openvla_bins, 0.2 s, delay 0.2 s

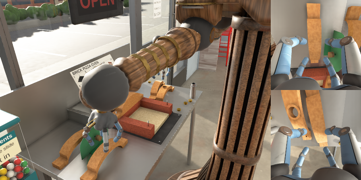R 206 -119 1735, 12 91 40, -20 -38 91, 90, tips 0 -55 179, 55 0 179, 0 55 179, -54 0 179. L -153 247 1030, -3 88 47, -96 10 -25, 92, tips 0 56 179, 56 0 179, 0 -56 179, -56 0 179. Base. Camera 787, -4 -90 -43

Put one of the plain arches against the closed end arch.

118 137 121 126 113 122 118 128 128 128 128 128 128 128 128 128 128 128 128 128 128 128 128 128 128 119 128 128 128 128 128 128 128 128 128 128 128 128 128 128 128
